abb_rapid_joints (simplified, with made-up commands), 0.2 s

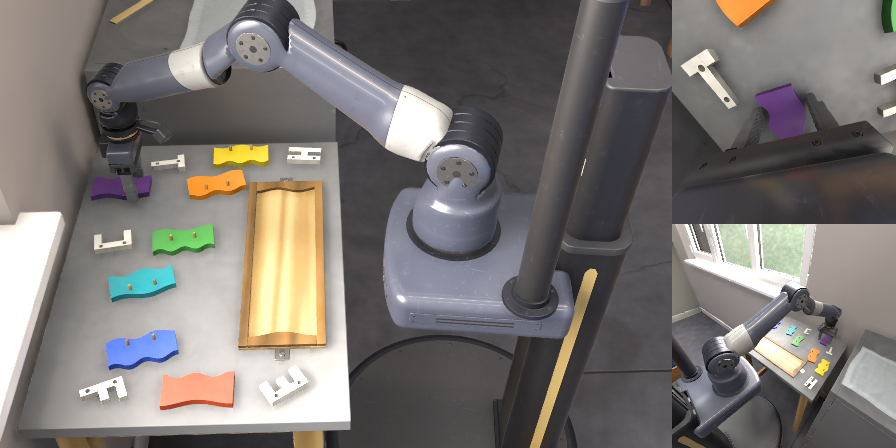R joints 11 69 45 0 67 -18, 672 -122 869, -1 1 -100, -12 99 1, 63. Torso joints 537. Base. Camera 174 1019 1921, 7 -71 -70, -100 -9 0
MoveAbsJ [11.4,68.6,44.6,0.4,67.3,-18.4], v10, fine, tool0;
g_MoveTo 62.5;
Set_torso [537.4];
Set_base [0.0,0.0,0.0];

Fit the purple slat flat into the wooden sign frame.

MoveAbsJ [11.4,68.4,45.0,0.5,66.8,-18.5], v10, fine, tool0;
Set_base [0.1,-0.1,0.0];
